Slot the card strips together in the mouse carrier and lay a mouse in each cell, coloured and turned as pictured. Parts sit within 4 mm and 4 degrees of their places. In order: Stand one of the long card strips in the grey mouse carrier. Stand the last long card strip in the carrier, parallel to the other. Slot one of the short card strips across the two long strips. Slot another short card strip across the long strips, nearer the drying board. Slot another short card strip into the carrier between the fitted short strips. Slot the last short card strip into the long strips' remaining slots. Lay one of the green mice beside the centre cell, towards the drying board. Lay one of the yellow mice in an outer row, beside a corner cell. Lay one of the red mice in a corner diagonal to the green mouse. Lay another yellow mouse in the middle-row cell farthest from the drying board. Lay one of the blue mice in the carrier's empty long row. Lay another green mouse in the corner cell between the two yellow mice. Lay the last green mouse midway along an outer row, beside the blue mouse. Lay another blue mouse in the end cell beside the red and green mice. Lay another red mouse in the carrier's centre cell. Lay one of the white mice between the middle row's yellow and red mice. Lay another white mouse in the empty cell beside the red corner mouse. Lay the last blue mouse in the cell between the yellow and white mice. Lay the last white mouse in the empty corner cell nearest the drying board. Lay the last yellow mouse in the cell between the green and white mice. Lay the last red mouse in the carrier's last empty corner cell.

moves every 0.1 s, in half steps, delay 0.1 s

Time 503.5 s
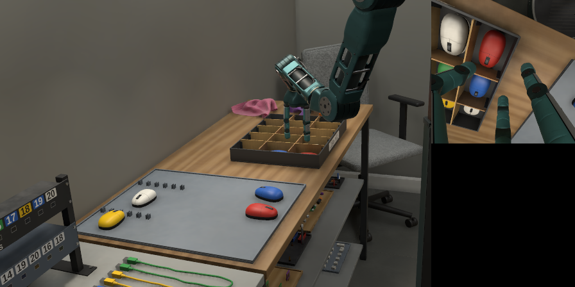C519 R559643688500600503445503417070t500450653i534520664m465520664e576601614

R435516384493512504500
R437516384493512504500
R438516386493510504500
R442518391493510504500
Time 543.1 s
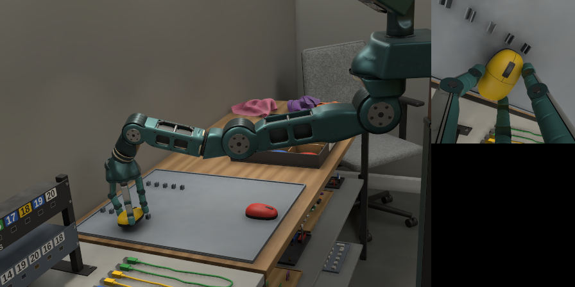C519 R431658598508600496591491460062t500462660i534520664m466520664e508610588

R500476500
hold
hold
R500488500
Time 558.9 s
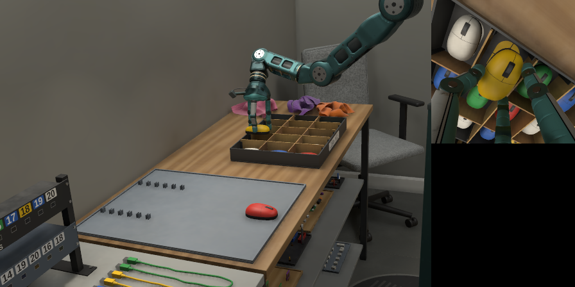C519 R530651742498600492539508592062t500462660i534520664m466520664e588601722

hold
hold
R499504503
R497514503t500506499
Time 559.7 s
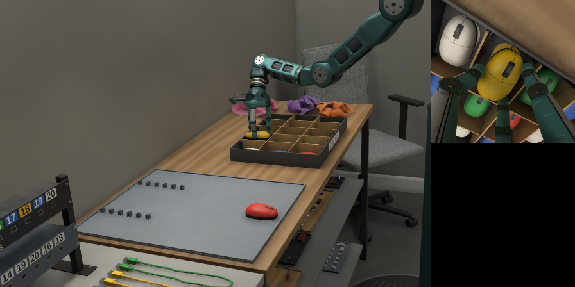C519 R529657743498600492540508591062t500461660i534520664m466520664e588602722

R500532500
R500524500
R500516500
R500510500
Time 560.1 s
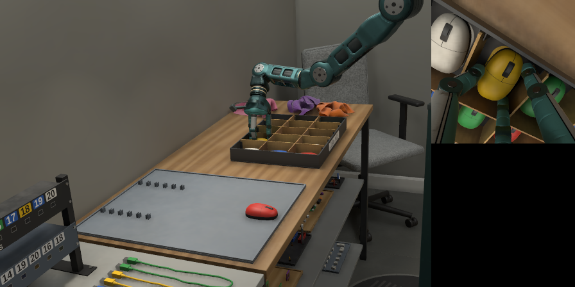C519 R529664743498600492540508591062t500461660i534520664m466520664e588602722

R500504500
hold
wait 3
Rt500498499
hold
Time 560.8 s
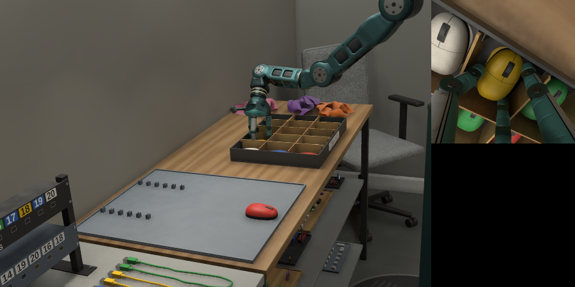C519 R529665743498600492540508591062t500461660i534520664m466520664e588602722

hold
Rt500498499
Ri498498500m501499500
Rm501499500
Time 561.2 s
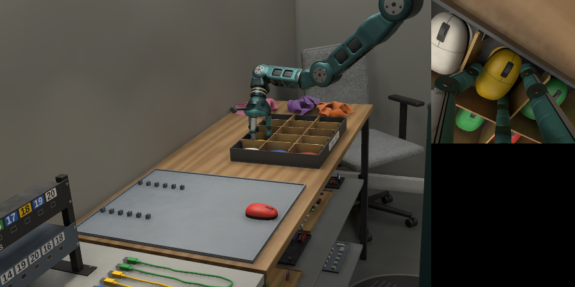C519 R529665743498600492540508591062t500458659i533519664m467519664e588602722

Ri499498500m501499500
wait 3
R500498500
R500496500
R500494500
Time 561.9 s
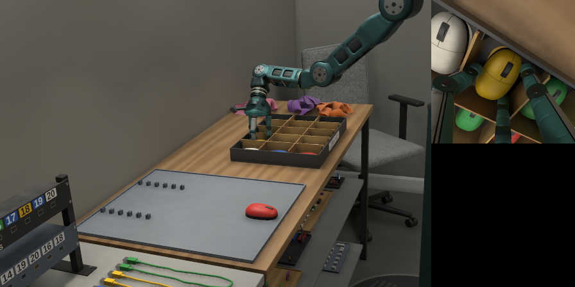C519 R529665743498600492540508591062t500457659i532519664m468519664e588602722

R500492500
R500490500
R500484500t500499500
R502478499
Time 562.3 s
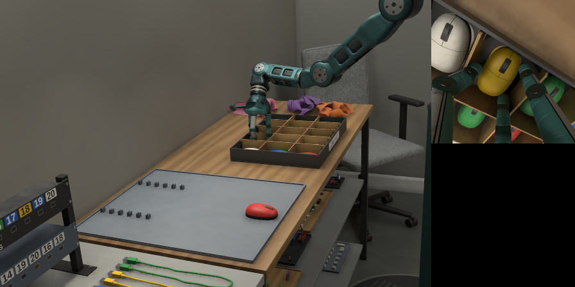C519 R529663743498600492540508591061t500457659i531518664m468518664e588602722

R502470499
R500464500
R501462502
R500468500
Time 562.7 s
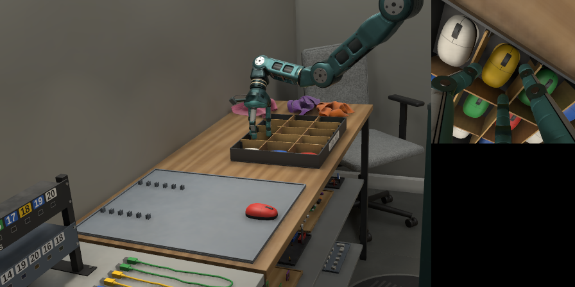C519 R529656743498600492540508591061t500456659i531518664m468518664e588602722

R500482500
hold
hold
hold
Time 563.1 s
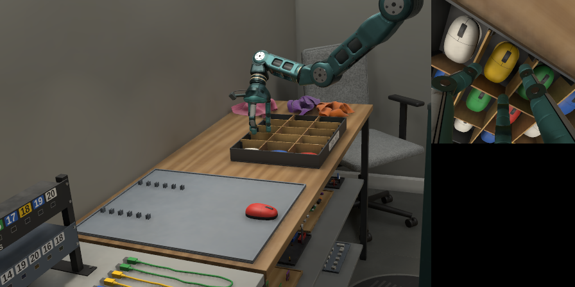C519 R529653743498600492540508591061t500456659i531518664m468518664e588602722

R498498482t500493496
R495496459502498499500
R492496437502496499500t500493496
R490494423503496497500t500498497
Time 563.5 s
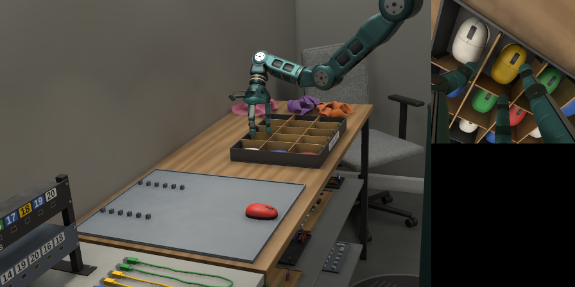C519 R528652735498600493539507592066t500450655i531518664m468518664e589605717

R489496409503496497500t500500498
R488496397503496497500
R488496386503496497500
R490496377504498499500
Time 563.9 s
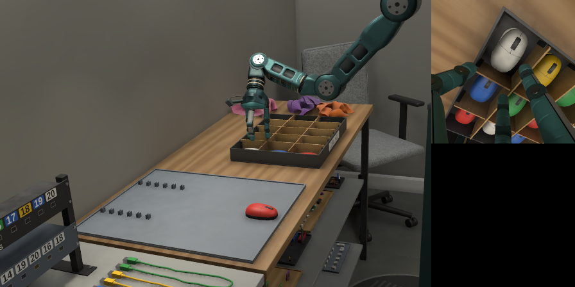C519 R526651717501600496537504593066t500450653i531518664m468518664e589610708

R490496371504498499500
R490496366504498499500
R491496362504500499500
R491496360
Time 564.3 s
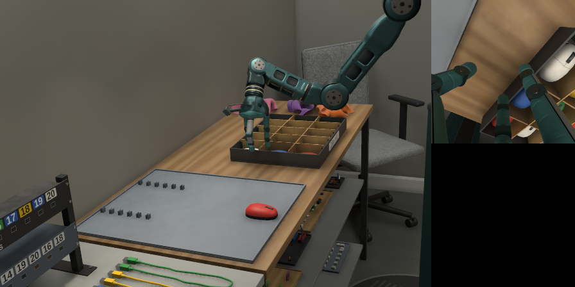C519 R524650688502600500535500594066t500450653i531518664m468518664e589614694

R492496360501502497500
R492498360504502499500
R493498361504502499500
R496500363502504499500
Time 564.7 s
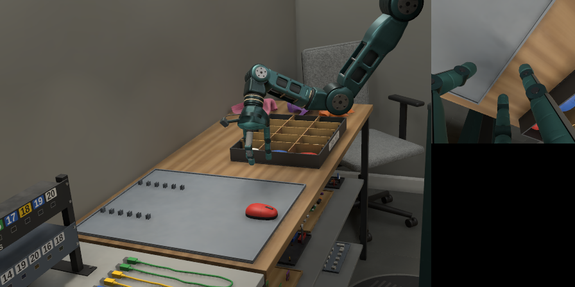C519 R522650657504600503537496593066t500450653i531518664m468518664e588614679

R496500369503504501500
R497504375503504501500
R498504383503506501500
R499506393503506501500
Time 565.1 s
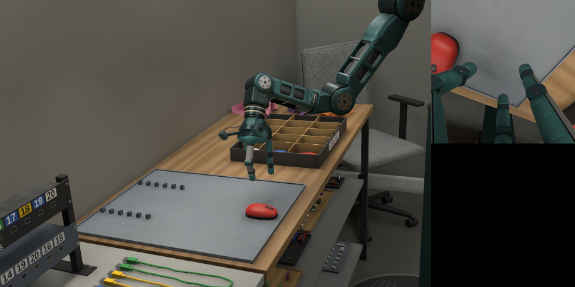C519 R521650629504600505540493592066t500450653i531518664m468518664e586610665

R499510406503504501500
R501514418503504501500
R500516435
R499520452501502502500
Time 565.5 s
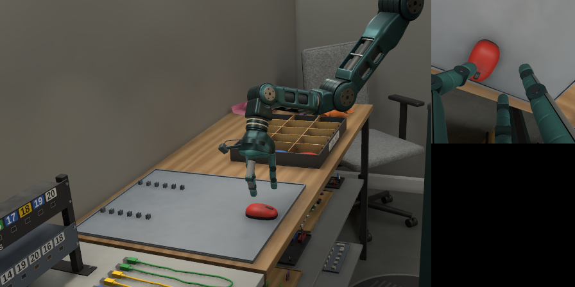C519 R521653609504600508543491590066t500450653i531518664m468518664e583604653

R500526475
R502530493
R500520500
hold
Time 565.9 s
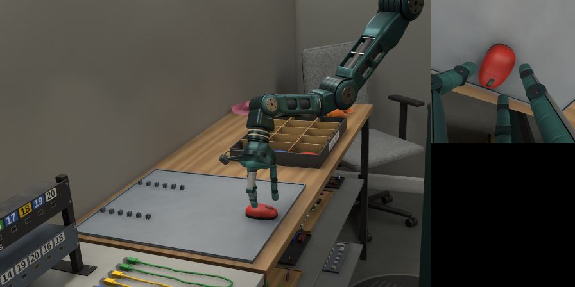C519 R521659604504600508543491590066t500450653i531518664m468518664e583602649

hold
hold
R499506503
R499516503
R499524503
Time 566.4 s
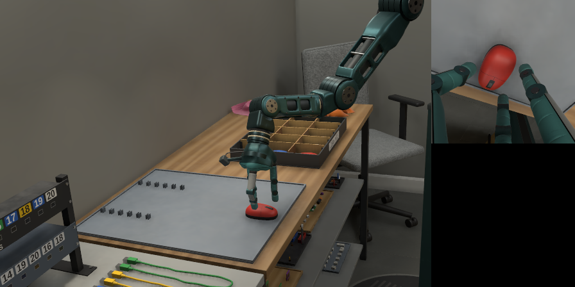C519 R521659604504600508543491590066t500450653i531518664m468518664e583602649

R501530502
R500526500
R500520500
R500510500
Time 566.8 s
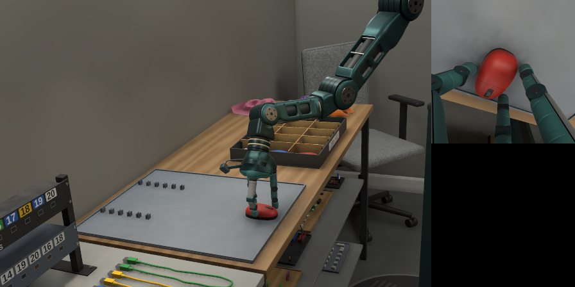C519 R521665605504600508544491590066t500450653i531518664m468518664e583601649

hold
hold
Rt500511500
Rt500511503
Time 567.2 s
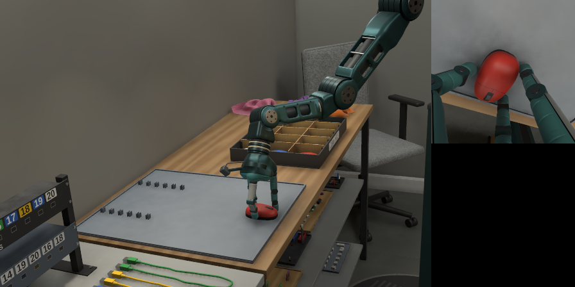C519 R521666605504600508543491590065t500450653i531518664m468518664e583601649

Rt500507504
Rt500508503
Rt500508503
Rt500509503
